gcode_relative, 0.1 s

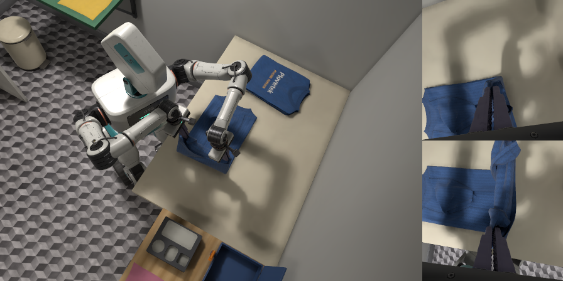R 294 92 1019, 13 24 -96, 41 -90 -16, 4. L 487 182 1018, 13 24 -96, 41 -90 -17, 5. Base. Camera 803 -288 2405, -28 30 -91, 58 81 9

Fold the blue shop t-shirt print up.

T1 G91 G1 X-4.8 Y9.9 Z8.0 A0.7 B0.5 C0.0 S0.0
T2 G91 G1 X-4.6 Y10.0 Z7.9 A0.3 B0.3 C0.0 S0.0
